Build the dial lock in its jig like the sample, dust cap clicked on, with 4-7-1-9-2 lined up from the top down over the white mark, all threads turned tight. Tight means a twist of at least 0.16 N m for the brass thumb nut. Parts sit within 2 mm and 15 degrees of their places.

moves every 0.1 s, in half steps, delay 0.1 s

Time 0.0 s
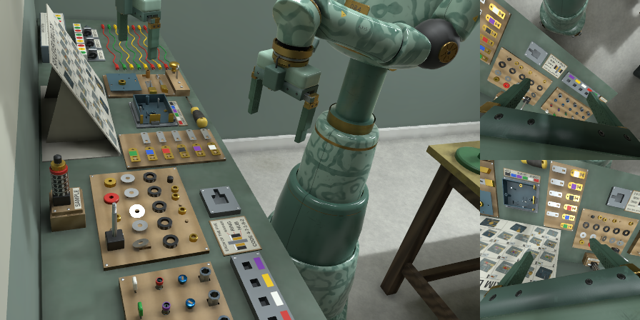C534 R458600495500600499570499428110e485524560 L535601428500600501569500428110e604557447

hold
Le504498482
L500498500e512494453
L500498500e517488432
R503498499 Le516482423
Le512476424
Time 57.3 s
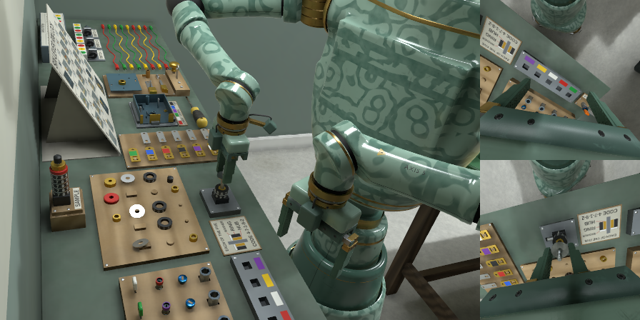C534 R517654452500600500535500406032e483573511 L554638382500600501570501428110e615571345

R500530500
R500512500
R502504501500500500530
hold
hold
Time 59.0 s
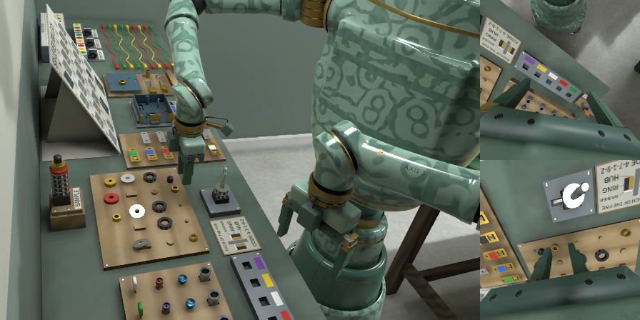C534 R493659454500600500535500406032e484572519 L554638382500600501570501428110e615571345

R489518507
R497510501
hold
hold
hold
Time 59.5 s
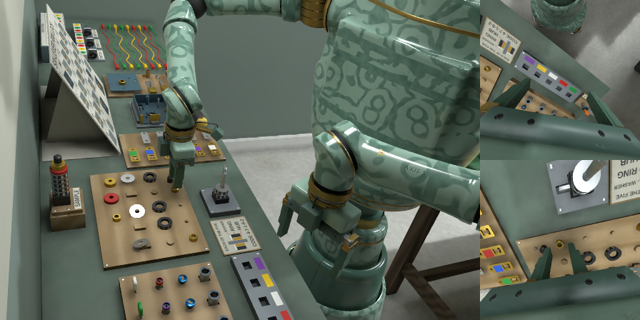C534 R489663456500600500535500406032e484574520 L554638382500600501570501428110e615571345

R499516502
R499530502
R501532503
R502522501
R502512501
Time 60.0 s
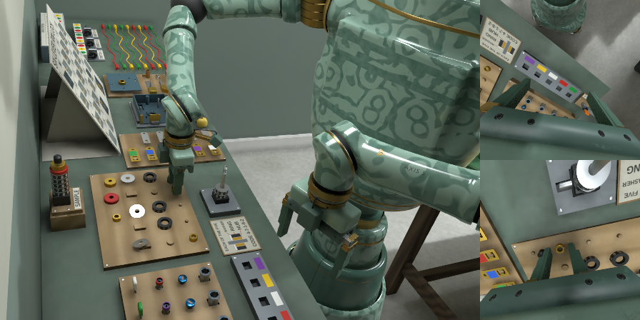C534 R489669456500600500535500406032e484576519 L554638382500600501570501428110e615571345

R500502500
hold
R500498500500498500468
hold
R500500500500500500500
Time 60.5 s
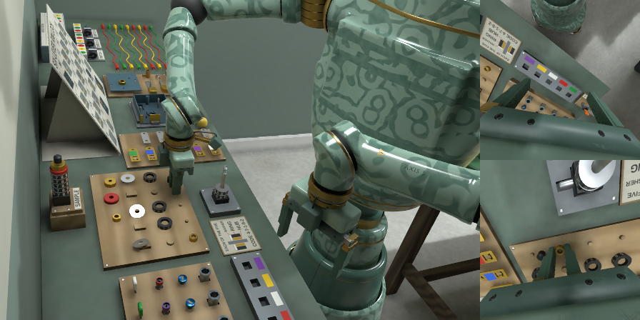C534 R489670456500600500536500407017e484577518 L554638382500600501570501428110e615571345

hold
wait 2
R502480501
R504458499
R516432497
R534416495
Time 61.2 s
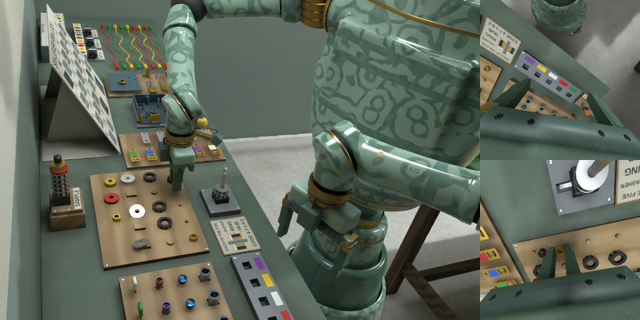C534 R489666456500600500536500407017e484575519 L554638382500600501570501428110e615571345

R551412493
R567418490
R581428488
R586440485
R579462487
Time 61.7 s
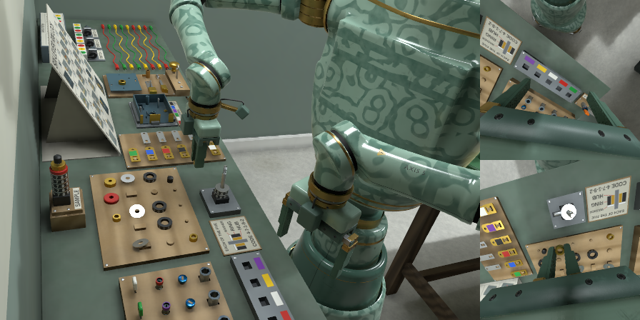C534 R503645454499600500536500407017e483568520 L554638382500600501570501428110e615571345

R565482491
R540498495e495494471
R520508498e500502483
Re500502494
R502502501
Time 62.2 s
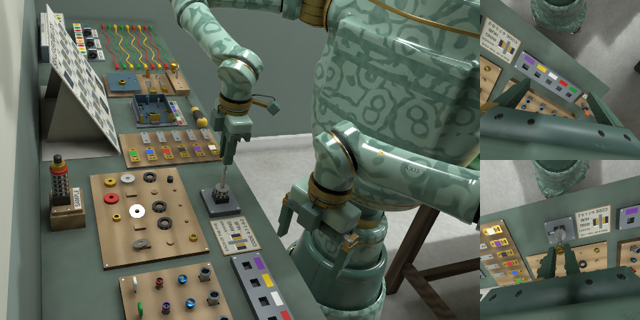C534 R517641452500600500536500407017e482566512 L554638382500600501570501428110e615571345

hold
hold
R500510500
R500524500
R502536501
R500544500
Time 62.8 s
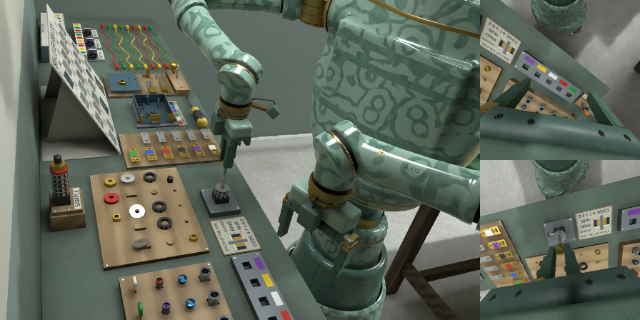C534 R517643452500600500536500407017e482567511 L554638382500600501570501428110e615571345

R499556502
R499564502
R501552503
R502532501
R502514501
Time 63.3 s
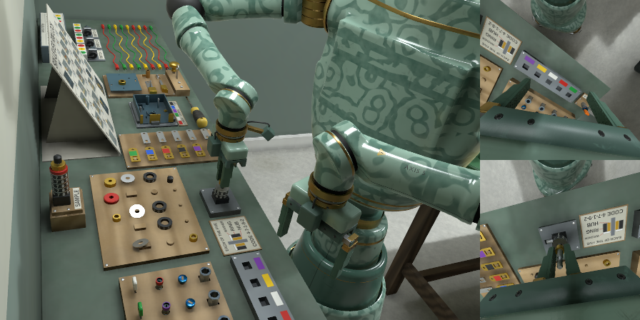C534 R517657452500600500536500407017e483576510 L554638382500600501570501428110e615571345

R500504500500500500540
R500500500500500500540
R500498500500500500540
hold
hold
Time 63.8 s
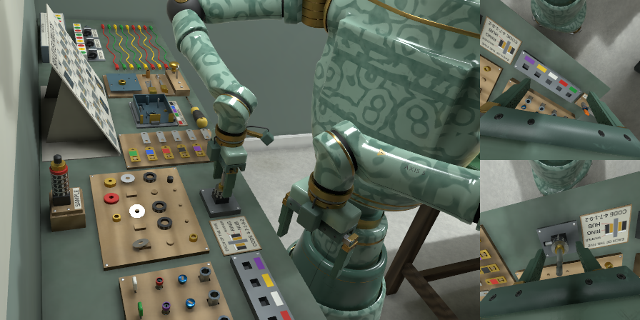C534 R517659452500600500536500407061e483577509 L554638382500600501570501428110e615571345

hold
R482494498
R461488497500498500500
R442484501500486500500
R435486509500470500485
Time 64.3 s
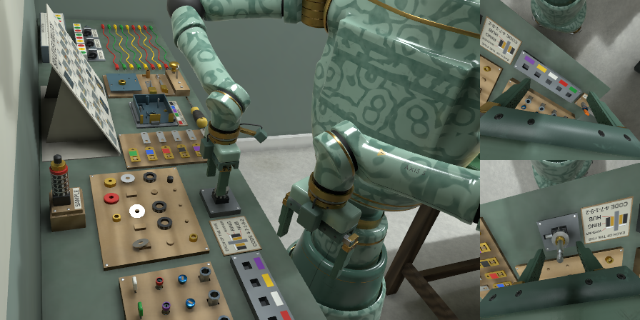C534 R512658451500600500537500407061e483575511 L554638382500600501570501428110e615571345

R443492512500448500500
R458496511500432500500
R470498508500422500500
R472498507500420500500
R474500508500420500500
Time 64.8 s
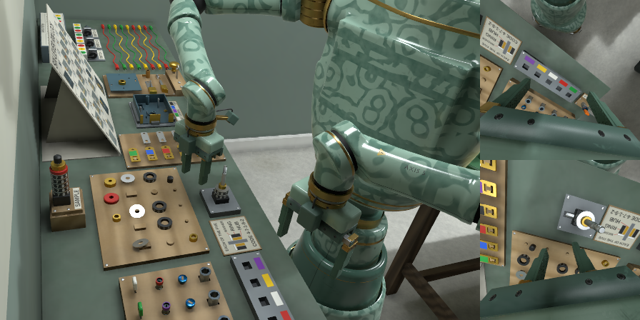C534 R499656454500600500580500440046e483572518 L554638382500600501570501428110e615571345

R476500508500420500500
R478500509500420500500
R480500510502420501500
R480500508502422501500e499492502
R480500508500422500500
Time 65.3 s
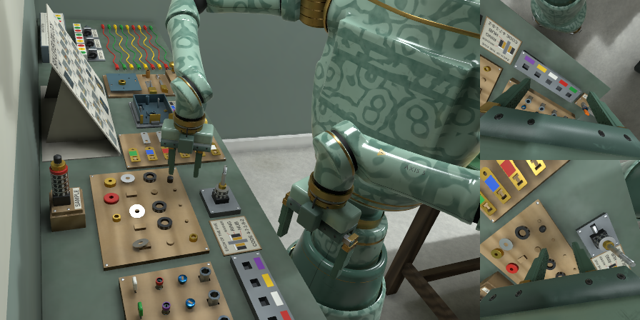C534 R493657456500600500600500508046e484572521 L554638382500600501570501428110e615571345

R478500507500420500500
R480502510500420500500
R480502510500420500500
R480502510500420500500
R478502509500420500500
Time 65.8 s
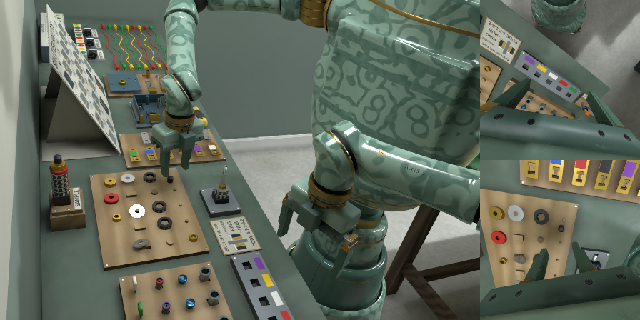C534 R487657458500600500570500572046e484571523 L554638382500600501570501428110e615571345

R478502509501422498500
R477504511501420498500
R475506510500420500500
R473506512500420500500
R470506513500424500500e501496504
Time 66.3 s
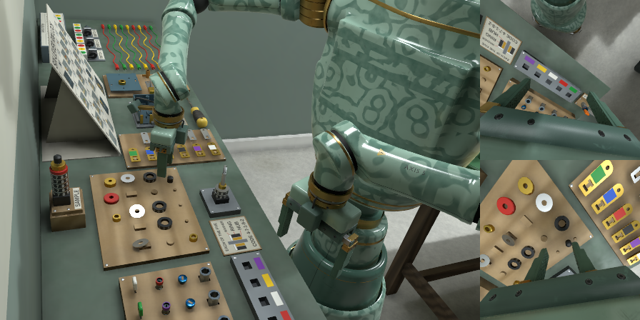C534 R481658460500600500505500600046e485572526 L554638382500600501570501428110e615571345

R466512518500438500500
R464518517500456500500
R472520513500476500500
R482518509
R492512504
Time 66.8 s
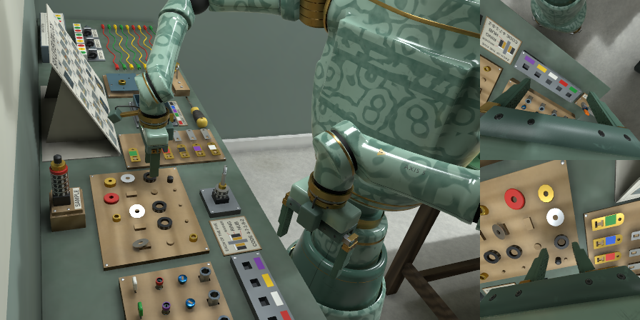C534 R473662464501600500464500593046e485572526 L554638382500600501570501428110e615571345

hold
R502500501
hold
hold
R500500500
R500502500
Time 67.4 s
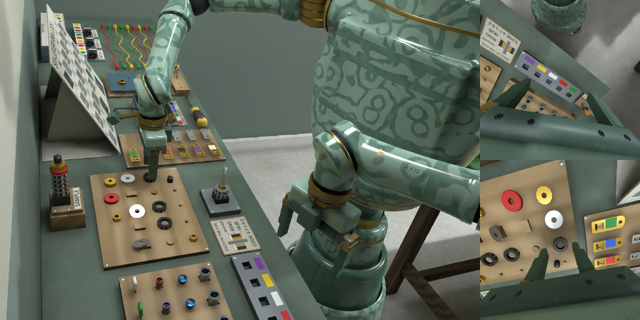C534 R473664465500600500465500594046e486573526 L554638382500600501570501428110e615571345

R501516503
R503528503
R503530503
R501522503
R502512501
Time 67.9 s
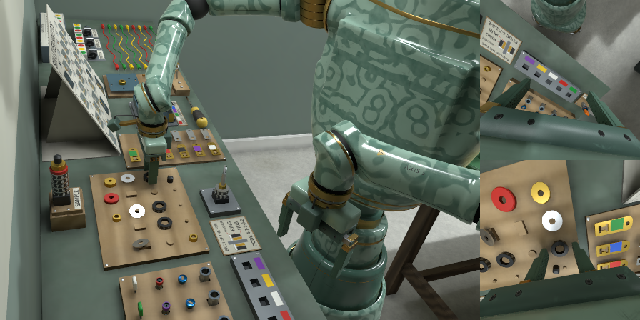C534 R473669465500600500465500594046e486575525 L554638382500600501570501428110e615571345

hold
hold
R500498500499500502460
R500498500499500502460
R500498500500500500468
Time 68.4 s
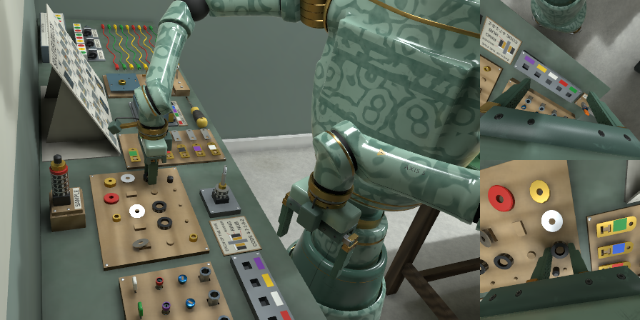C534 R473670465500600500465500594032e486576525 L554638382500600501570501428110e615571345

hold
hold
hold
R502480501
R504460499500504500500
R512450496500530500500
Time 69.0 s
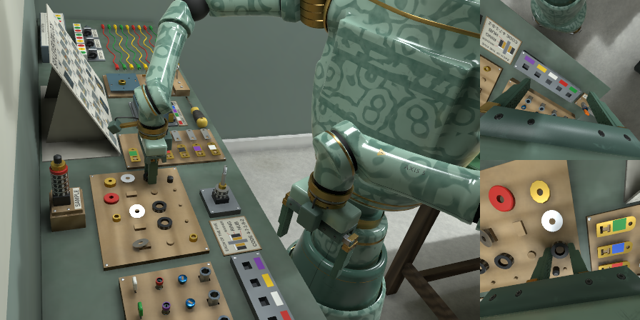C534 R473669465500600500465500594032e486575525 L554638382500600501570501428110e615571345

R521450495500558500500
R526454492500574500500
R528462493500576500500
R528468493500578500500e497482501
R528472493500580500500
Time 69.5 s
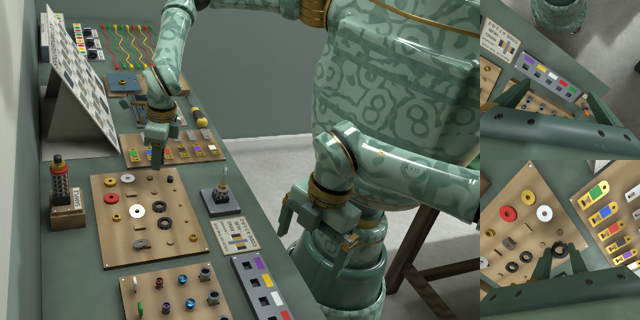C534 R478657463500600500512500599032e486571529 L554638382500600501570501428110e615571345

R528476493500580500500
R529478491500578500500
R529478491500578500500
R529480491500578500500
R528482493500580500500
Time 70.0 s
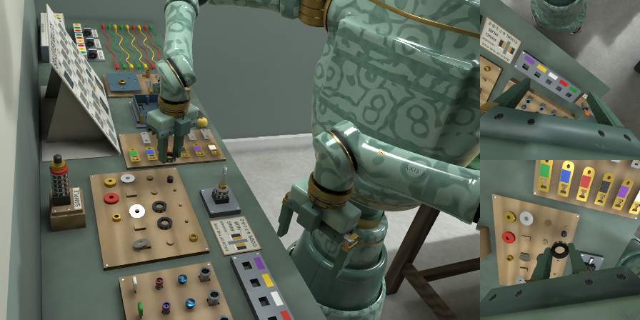C534 R485650461500600500574500567032e485568528 L554638382500600501570501428110e615571345

R529482491500580500500
R530484492500578500500
R530486492500578500500
R530486492500580500500e495488490
R530484492500580500500
